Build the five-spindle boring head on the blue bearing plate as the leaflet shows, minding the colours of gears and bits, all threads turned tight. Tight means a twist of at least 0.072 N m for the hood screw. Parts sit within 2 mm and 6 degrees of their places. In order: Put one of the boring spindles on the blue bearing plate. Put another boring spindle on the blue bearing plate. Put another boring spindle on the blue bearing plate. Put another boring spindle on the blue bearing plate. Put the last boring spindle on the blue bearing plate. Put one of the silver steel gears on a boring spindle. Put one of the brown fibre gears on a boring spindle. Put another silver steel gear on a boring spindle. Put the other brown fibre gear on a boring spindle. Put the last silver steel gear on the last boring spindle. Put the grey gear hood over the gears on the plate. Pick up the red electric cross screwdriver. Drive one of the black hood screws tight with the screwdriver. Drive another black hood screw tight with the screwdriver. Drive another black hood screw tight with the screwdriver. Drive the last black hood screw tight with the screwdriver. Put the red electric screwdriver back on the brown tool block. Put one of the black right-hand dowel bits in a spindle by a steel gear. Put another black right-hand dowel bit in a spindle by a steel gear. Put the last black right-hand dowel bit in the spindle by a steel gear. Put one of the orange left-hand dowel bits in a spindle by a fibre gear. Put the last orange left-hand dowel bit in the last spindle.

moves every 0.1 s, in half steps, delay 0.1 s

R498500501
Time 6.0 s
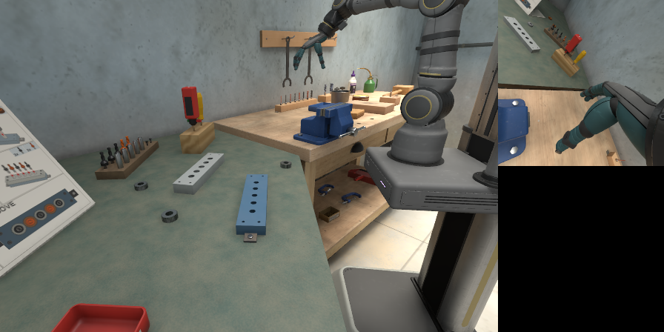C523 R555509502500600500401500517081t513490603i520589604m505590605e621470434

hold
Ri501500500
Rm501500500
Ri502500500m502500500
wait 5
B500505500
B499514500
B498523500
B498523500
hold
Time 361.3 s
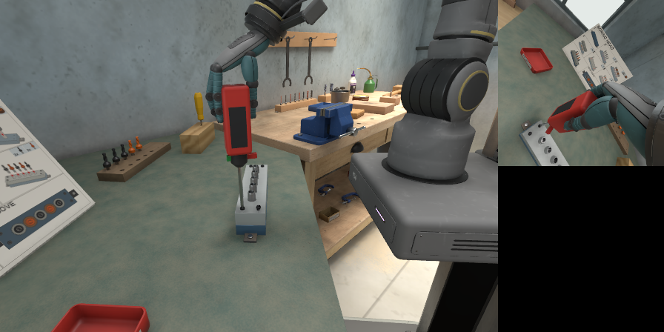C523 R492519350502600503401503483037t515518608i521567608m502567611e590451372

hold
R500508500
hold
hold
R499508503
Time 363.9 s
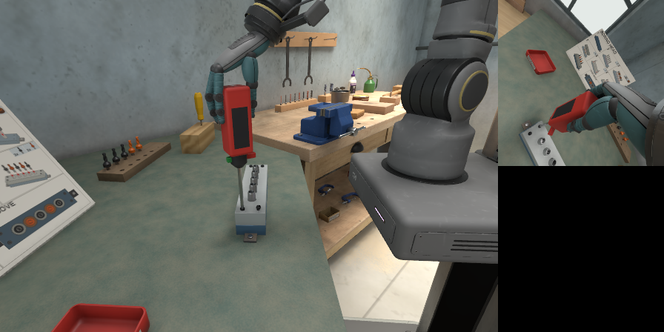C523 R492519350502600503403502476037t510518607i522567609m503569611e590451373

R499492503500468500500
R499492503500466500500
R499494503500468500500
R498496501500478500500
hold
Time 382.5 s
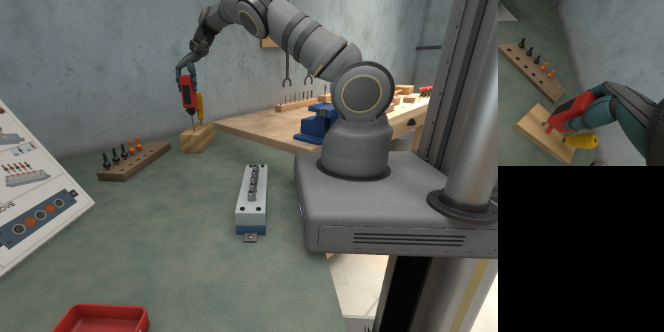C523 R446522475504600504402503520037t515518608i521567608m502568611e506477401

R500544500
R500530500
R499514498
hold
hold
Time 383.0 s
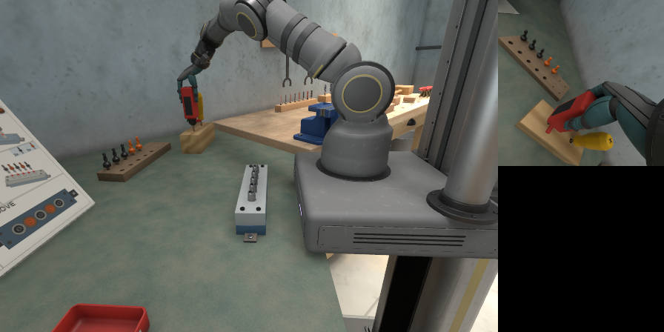C523 R446530475504600504402503520037t515518608i521567608m502568611e505478401

hold
R500500500t500511499i499492500m500491499
Rt500504500i500497500m500497500
Rt501500500i500501500m500501500
Rt501501500i501500500
Ri500499500m500499500
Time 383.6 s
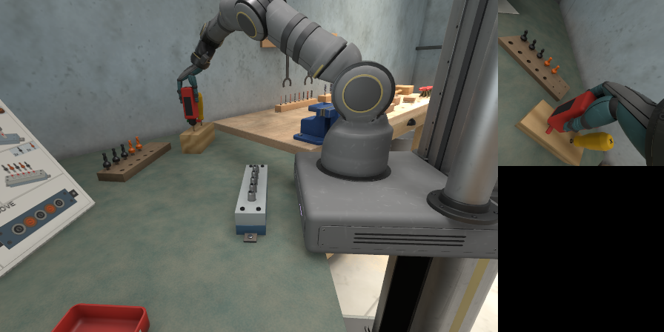C523 R446530475504600504402503520041t515515608i521569608m502569611e505478401

Rt500502500
hold
R500500500t500503500
R500498500t498491499i499512498m503477492
R500488500t498499499i499507499m503470489
R500472500t499515498i498498500m502468487e499500498
R502442499t501528496i499490501e503496501
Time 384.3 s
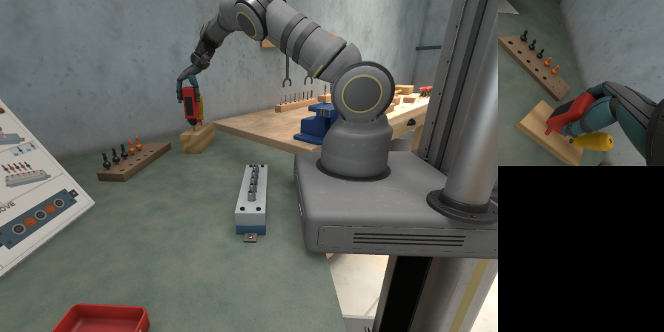C523 R446530475504600504402503520048t515509607i520576607m505563610e505478401

R497418493500498500500i499491500m497473488e508494503
R477414470504490500500t502526495m494472487e508488493
R454428445512480502500i499497499m495471487e500484474
R427476417517468504500t503525495
R413526404522462506500t501530489i500492497m498465487
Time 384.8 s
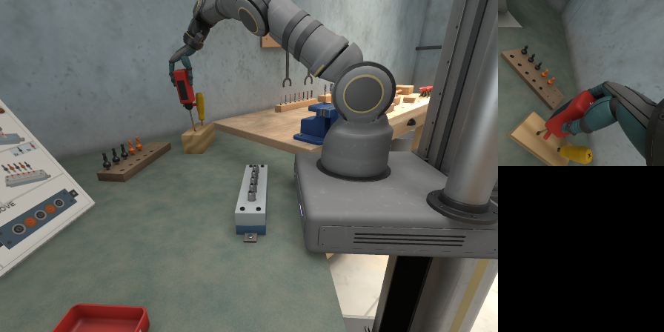C523 R441515469503600509401502513037t519513607i519565607m502559609e506476399

R408562397523460508500t497529490m505469489
R408576397525460507500t492533488i500482495m504471490
R410586401524460505500t486526493i500488497m501475491
R406578398523460508500t486520496i500494499m500477491
R410572396525460507500t490517497i500498500e471526462
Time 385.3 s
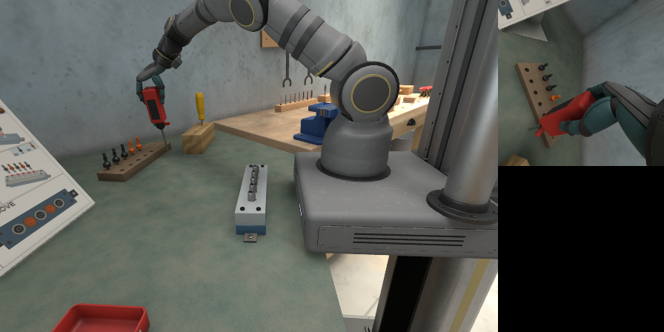C523 R422526450494597524401498485035t522511605i520561605m508558612e502475387

R410574396525460507500t495516498i500501500m495476491e468536465
R410574396525460507500t500515498i500502500e466542471
R410576403523462508500t502515499i499502500m495479492e467548479
R418576417519464509500t501517500
R433566432515468509500t495518500i500501500m498486494
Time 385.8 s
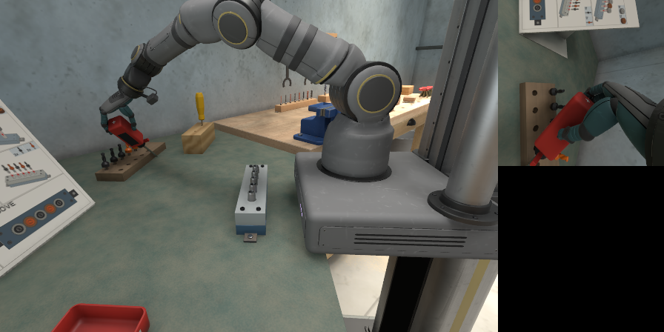C523 R402542427482590539410500457042t518502604i520561605m507551611e495482379

R458550455t492518500i500501500
R477536475502490506500m497487494
R489520489t492517500m499488495
R495508498
Rt491517500
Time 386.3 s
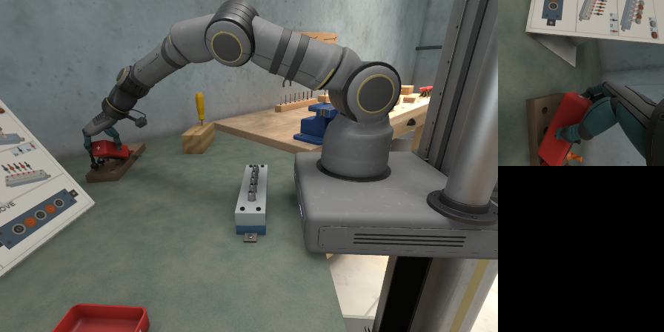C523 R393554418474587542416501445043t522500604i520563605m506549610e491490378

hold
hold
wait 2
R503496501
R509492501
R517488499
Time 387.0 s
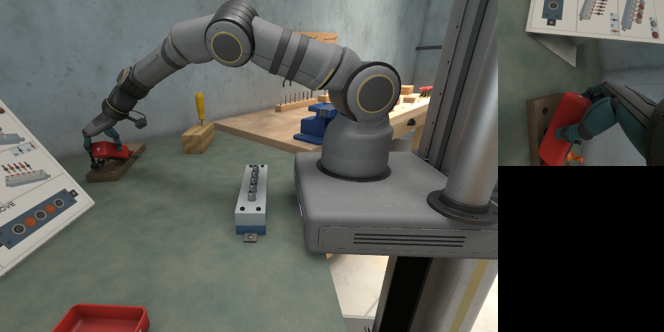C523 R393554417473587542416501445043t522500604i520563605m507549610e491490378

R523482499
R531476496m498487494
R537468496
R542460491
R546452492t497516500
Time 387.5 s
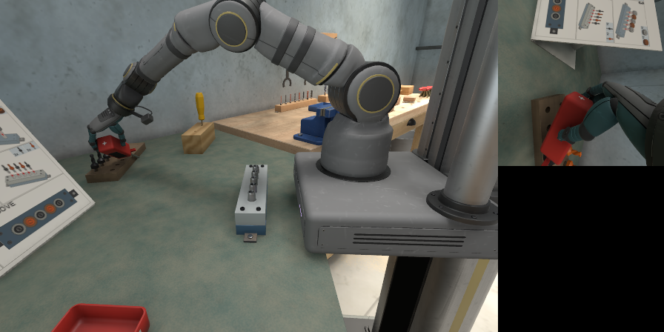C523 R398551417472587542417500445043t516501604i520562605m507551611e495483376

R547442494494500500500m499486494
R546434496489502500500
R544424501484502502500e539456495
R542418507482502503500
R537422515478504505500
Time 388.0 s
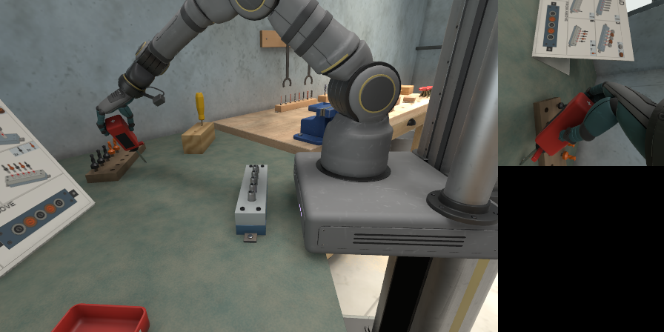C523 R408538415471588537417496445043t515502604i520562605m508552611e504471375

R531436522476504504500
R527452528473506502500
R522464528471504503500
R520468527470506506500
R518470529470506506500
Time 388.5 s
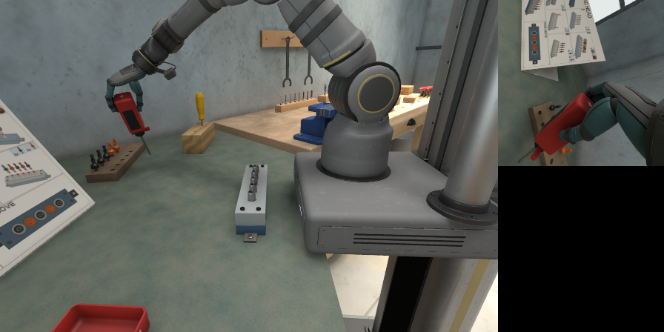C523 R414525419469593521415483450043t515502604i520562605m508552611e509466378

R519472531470506506500
R520474533470504506500
R520474533468504507500
R519474535468504507500
R519474535470506506500
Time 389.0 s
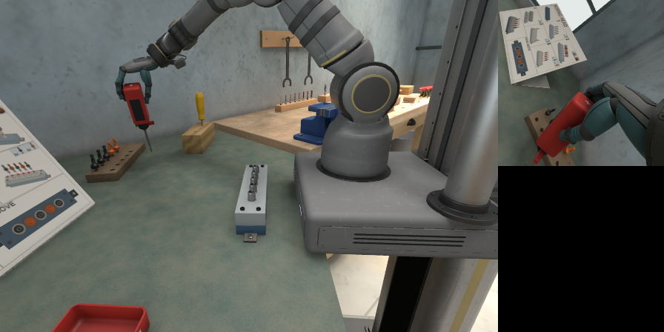C523 R418520425465594500415468459043t515501604i520562605m508552611e510466385

R521474535470506506500
R520474533470506506500
R521476535470504506500
R519476535470504506500
R519474535470506506500
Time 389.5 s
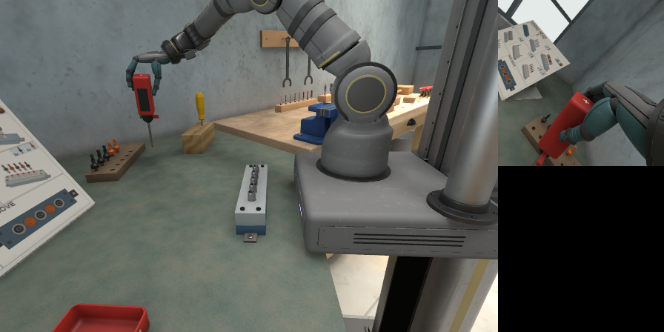C523 R422515431461590482415457470043t514501604i520562605m508551611e511468392

R521476535467506505500
R520476533468506507500
R519476531470504506500t500517500m497485494
R518478527474504504500
R514482524478504505500
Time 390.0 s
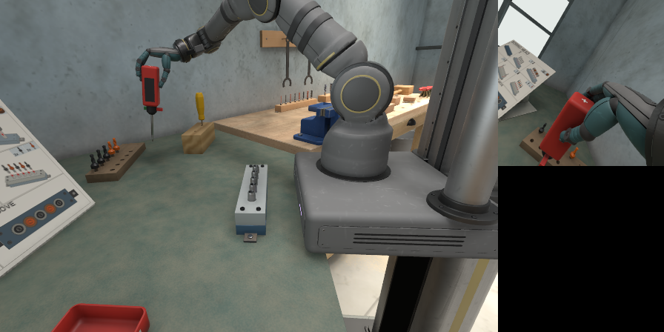C523 R427509438456581461416447486043t514501604i520562605m508551611e511471399

R512486519482504503500t500518500
R508490514488502503500
R506492508492502501500t501518500
Rt501519499i500499500m497484493
hold
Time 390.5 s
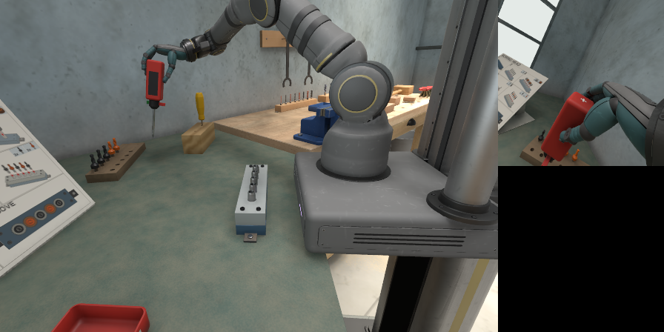C523 R429506442453574452417444495043t514501605i520562605m508551611e512472403

hold
R500496500
Rt501518500m496485494
Rt500517500
Ri500501500
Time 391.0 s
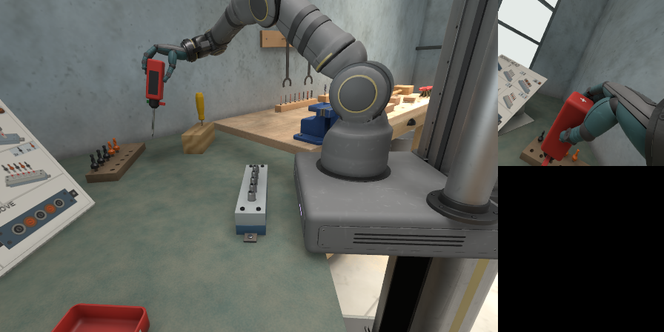C523 R429506442453574452417444496043t514501604i520562605m509551611e512472403

hold
Rm497486494
Rt500516500
hold
R501498502t499516500
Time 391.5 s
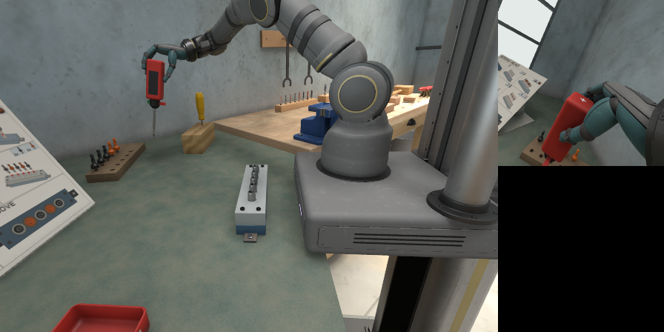C523 R429506442453574452417444496043t514501604i520563605m507551611e512472403

R504498509
R508498519501502497500t500517500
R515496537502506495500t501518500i500499500m498485494
R522494554503512490500t501519500
R533492580505516487500m498484493
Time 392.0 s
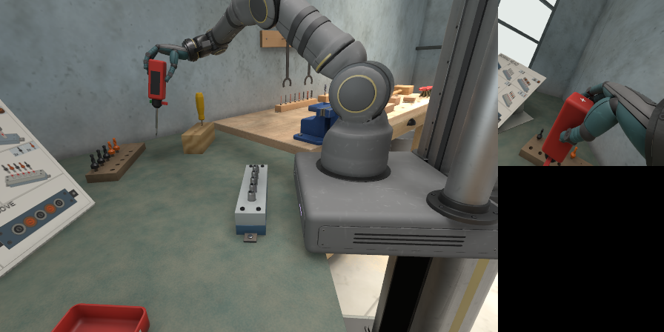C523 R430506445453575453416445497043t514501604i520563605m507551611e512473404

R537492595507520484500e502526536
R542492608508522482500m498484493
R541496606508522482500
R537500595508520484500
R529508577505516487500
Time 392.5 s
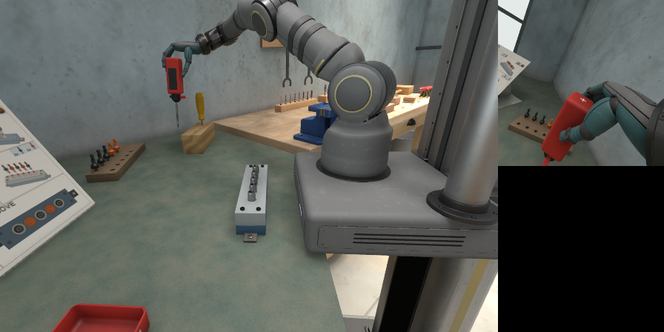C523 R438505466457582463411456507043t514502605i520562605m508551611e513479413

R518512549503510492500
R511514526
R504510509
hold
hold
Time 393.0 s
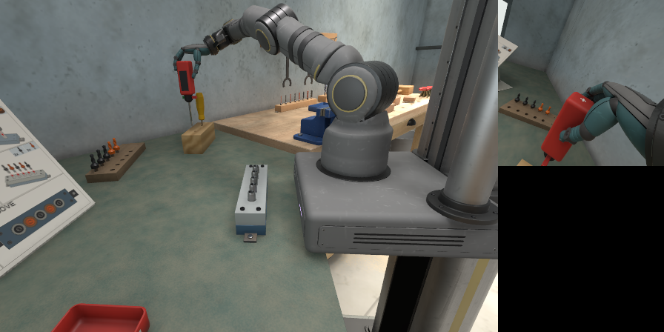C523 R442508477459586468409461512042t514502605i520562605m508551611e516485420

hold
hold
hold
hold
R510500494502500499500
R517502489503500497500
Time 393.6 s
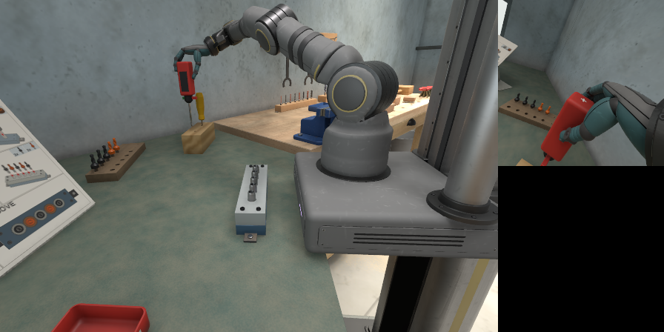C523 R442508477459585468409461512042t514502605i520562605m508551611e516485420

R517506489
R510506492
R504512498502500499500
R500514500
R500516500
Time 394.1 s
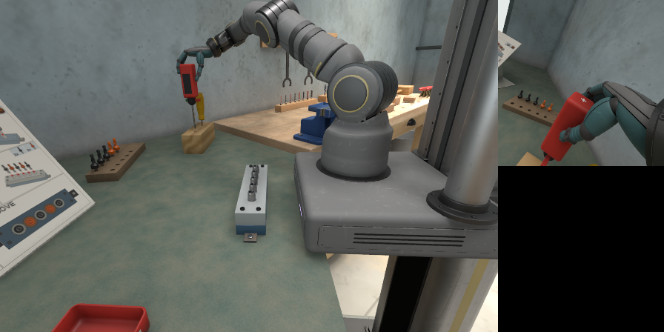C523 R445510476460586470408462512042t514502605i520562605m508551611e515481417

R499516498
hold
R499504498
hold
hold
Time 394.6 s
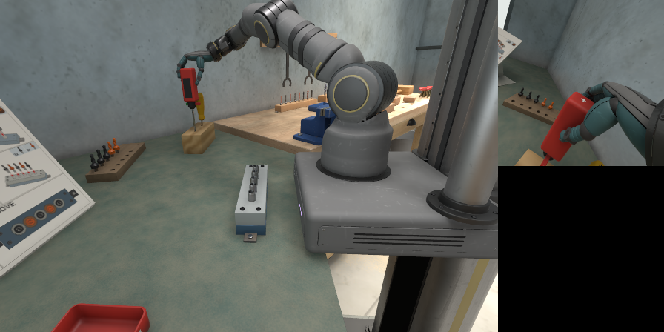C523 R445513476460587470408462511042t514502605i520562605m508551611e515482416

R502506499
R502516499
R500532500
R500544500
R500552500
R502554499
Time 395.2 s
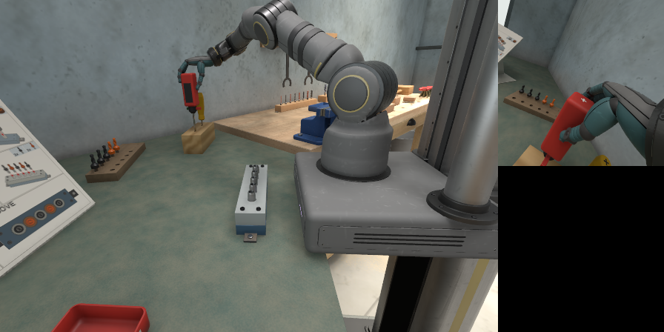C523 R445518476460587470408462512042t514502605i520562605m508551611e514482416

R502544499e487514501
R500530500
R500514500
hold
hold
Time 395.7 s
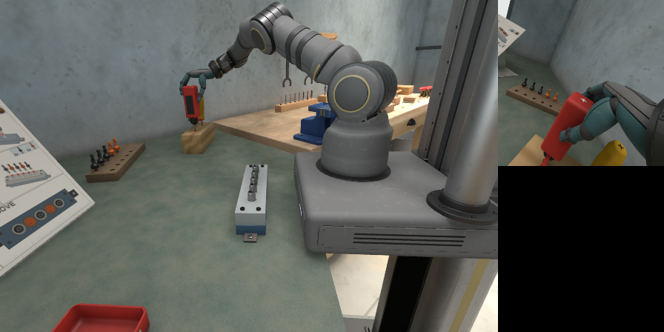C523 R445528476460587470408462512042t514502605i520562605m508551611e512485417

hold
R499498498t501514500m498488495
Rt500505500m499496499
Rt500499500i500501500m500501500
Rt500499500i500502500m500501500
Rt500498500i500503500m500502499
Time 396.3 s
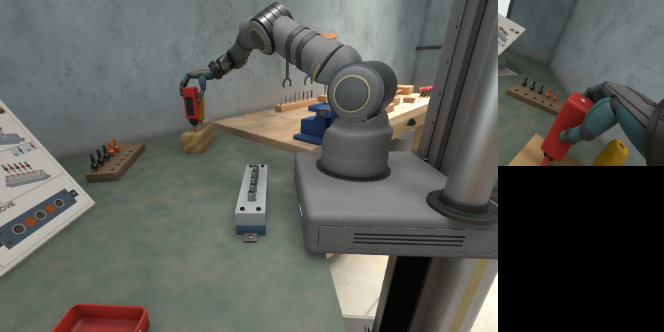C523 R445528476460587470408462512044t514501604i520562605m507552611e512485417

Rt500498500i500503500m499502499
Rt500495500i500506500m499505498
Rt499491499i500511500m498510496
Ri500515500m499513496
Ri500518500m499523497
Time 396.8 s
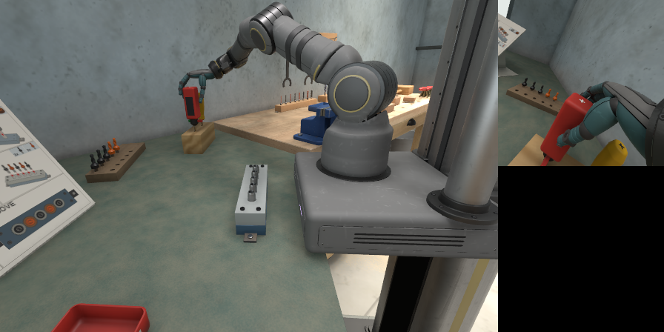C523 R445528476460587470408462512057t514494604i520570605m506558609e512485417

Ri500513500m500524499
R500500500i499507499m500521499
hold
Rm500505499
hold
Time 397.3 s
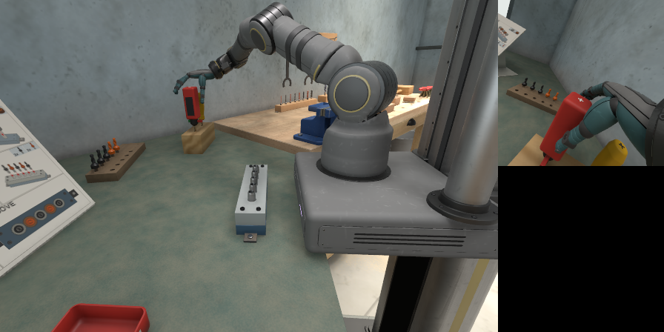C523 R445528476460587470408462512081t513490603i520588605m506587606e512485417

hold
R499490498
R499478492
R497470467506496500500
R496472439514492498500
R493490403524488496500
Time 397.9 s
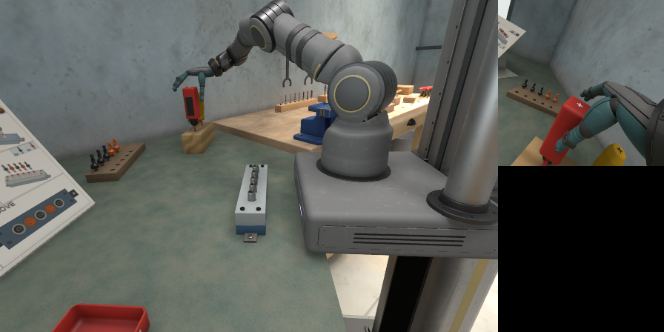C523 R445526475460587470408462511081t513490603i520589604m506589605e512483415

R490510376530484494500
R488528360532480493500
R488536354534480493500
R478540356536478492500e526448410
R464542359538478493500
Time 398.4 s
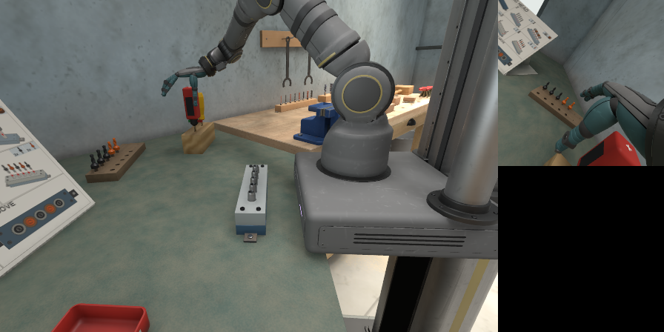C523 R443527449465593486407464492081t513490603i520589604m506590605e515466395

R439544372540476492500
R418546389542476491500
R393548412542476491500
R376546436543478493500
R364544459539480495500
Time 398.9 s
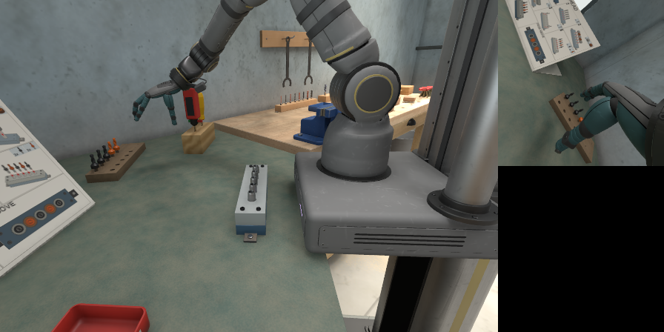C523 R429537422471595510409476466081t513490603i520589604m506590605e514462381

R359540473537480496500e411586483
R358540485535482496500e410604492
R362540490533482497500e416620500
R380540493529484497500
R404540494524486496500
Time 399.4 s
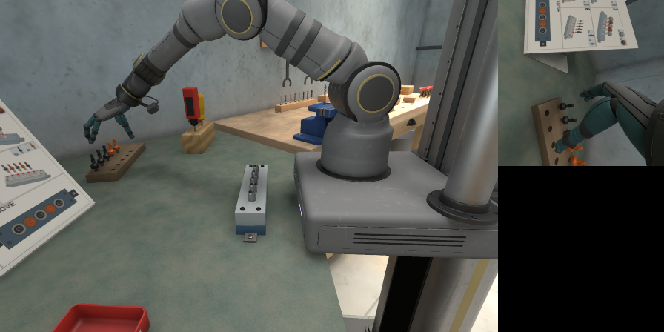C523 R399547417473590533415493448081t513490603i520589604m506590605e496482377

R438536497
R468530500507496501500
R488518503
hold
hold
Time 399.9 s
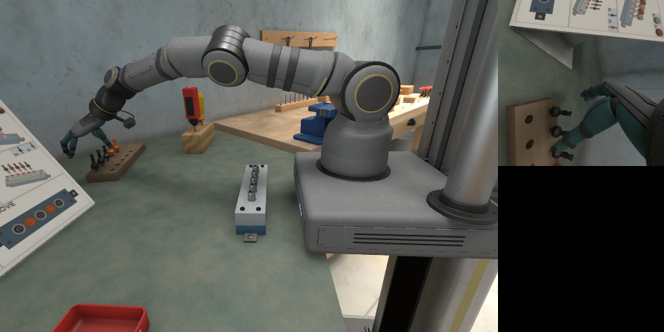C523 R385554416472587541419501442081t513490603i520589604m506590605e488499381

hold
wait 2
R500500504
hold
hold
R501498502
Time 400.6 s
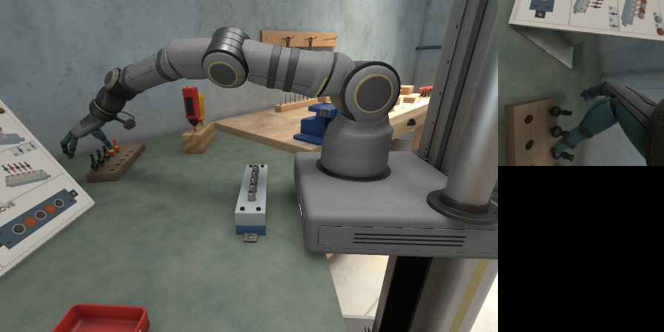C523 R385554416471587541419500442081t513490603i520589604m506590605e488500382

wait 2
Rt499509501i500495501m500494500
Rt499515501i500489501m500489500
Rt500515500i500488500m500488500
Rt500511500i501489500m500488500
Rt500512500i501490500m500488500
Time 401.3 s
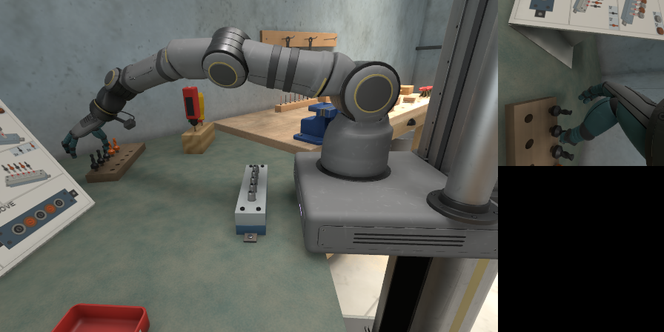C523 R385554416471587541418500442064t513503605i519578606m506580605e488500382

Rt500507500i500488500m500488500
Rt500507500i500494500m500493500
Ri500495500m500495500
Rt500503500m500499500
Rt501512498i499493499m500494499
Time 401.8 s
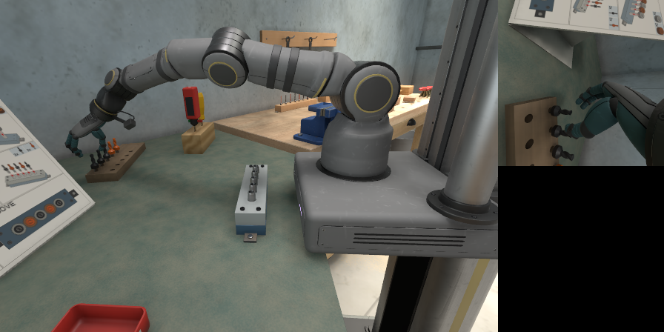C523 R385554416471587541418500442039t513514604i520565606m506566605e488500382

Rt500501500i500498500m500498500
Ri500501500
Ri500502500
hold
hold
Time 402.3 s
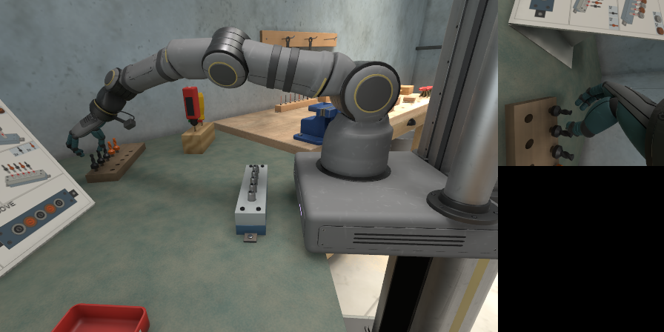C523 R385554416471587541418500442032t513517604i520562605m506562605e488500382

R500510500t500502500i500499500m500499500
R500522500t500508499i500497500m500497499
R502540499t500502500i500499500m500499500
R502550499t500507499i500497500m500497500
R502550499t500497500i501500500m500500501
R501540502
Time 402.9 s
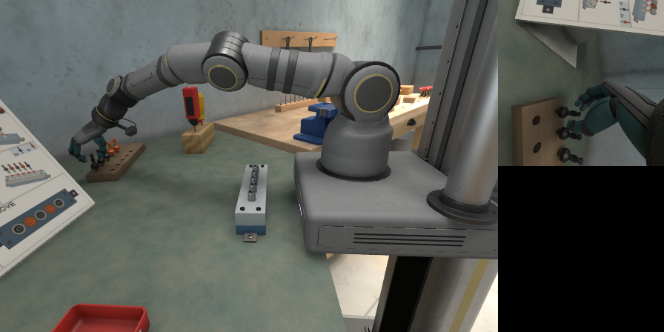C523 R385560416471587541418500442027t513521604i520561605m506561605e488502382

R501520502i500501500
hold
R500502500
R500500500
hold
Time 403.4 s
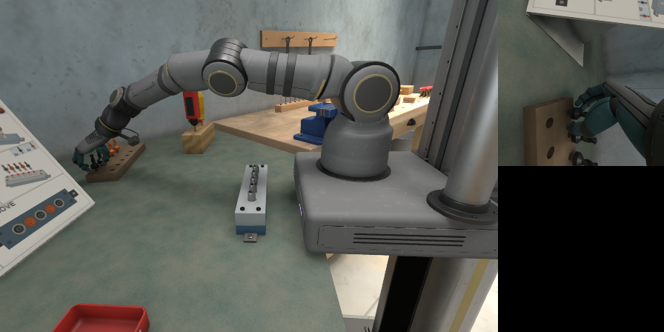C523 R385565416471587541418500442030t513518604i520561605m506561606e487504383

Rt500502500i500498500m500496499
Rt500504500i500496500m500494499
Ri500496500m500495500
Rt500504500i500495500m500496500
Rt500503500i500495500m500496500
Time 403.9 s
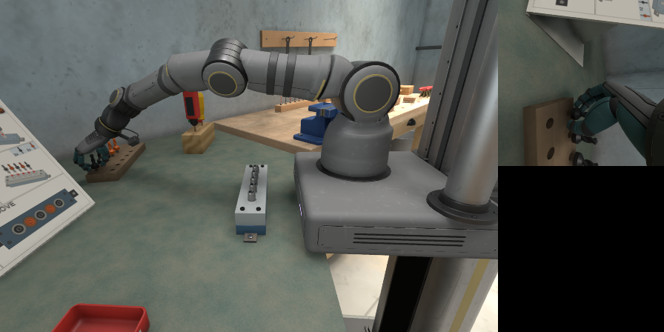C523 R385565416471587541418500442023t513521604i520557605m506556605e487504383

Rt500503500i500495500m500495500
Rt500503500i500495500m500495500
Rt500499500i500499500m500499500
Rt500504499i499498499m500498499
Rt501508498i499497499m499497498
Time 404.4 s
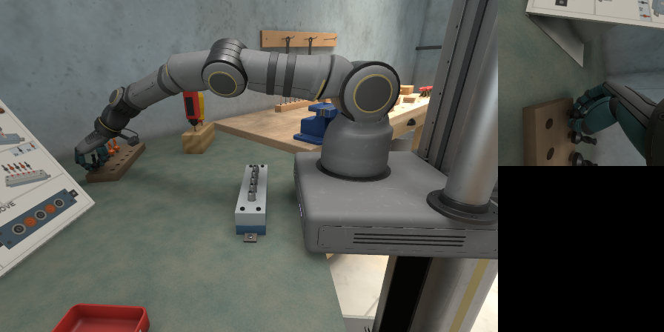C523 R385565416471587541419500442017t513523604i520553606m506552606e487504383

hold
Ri500495499m500496499
hold
Rt500507499
Rm500496498
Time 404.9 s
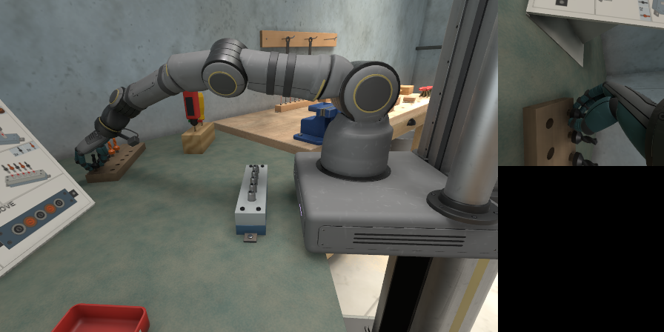C523 R385565416471587541418500442016t513524604i520553606m505552605e487504383

hold
hold
R501496502
R501492502
R501486502
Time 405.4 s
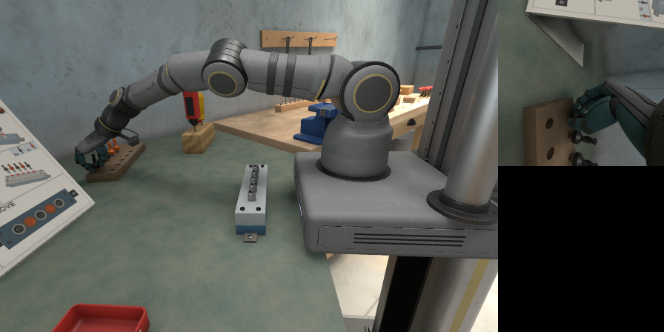C523 R385565416471587541418500442016t513524604i520553606m506552605e487504383

R502480499
R502476499
R500472500
R500466500
R502464499
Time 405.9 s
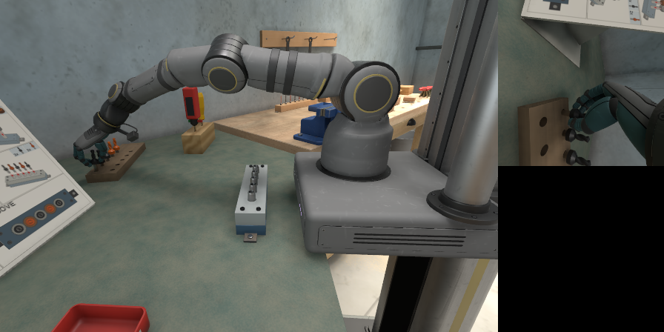C523 R385562416471587541418500442016t513524605i520552606m506552605e488502382

R516464496500502500500
R532462493500508500500
R561466486500526500500e529412430
R590472478500546500500e547400403
R620480470500560500500
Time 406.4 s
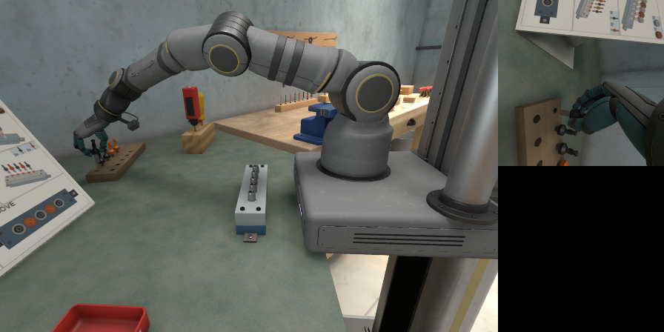C523 R390554415473587542416500446016t513524605i520552606m506552605e490492377

R638484467499566498500
R648488465501566497500
R649490467501566497500e580478357
R648488470501566497500e578522338
R646484470501568497500
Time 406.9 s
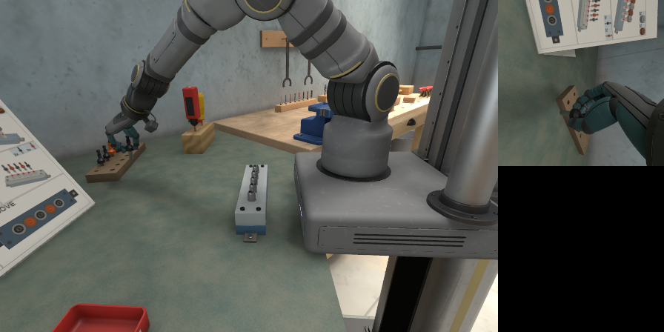C523 R419551408495587549400500490016t513524605i520552606m506552605e507474352

R645480469502568499500
R645478469502570499500
R644478471503570501500e589612386
R644480471502568499500t501508498e588612410
R644482471502568499500
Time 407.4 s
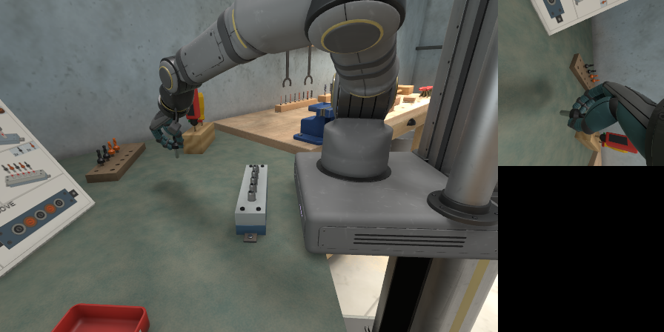C523 R452547400520587545408500540016t513524605i520552606m506552605e525489320

R644484471501568497500
R644486471501568497500
R638486473501566497500e570566480
R620492477502560499500e559560486
R595500483502550499500
